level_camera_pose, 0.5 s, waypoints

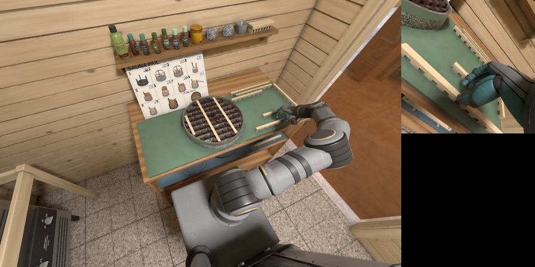R 438 658 540, -2 100 6, -36 -7 93, 20, tips 13 23 104, 19 55 105, 5 55 105. Base. Head -22 56. Camera 721, 0 83 55, 100 0 0
R610665385498600506464493593020t500500500i500500500m500500500 B500500500 E500500

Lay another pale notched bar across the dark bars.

R609671385497600507464492593019t500500501
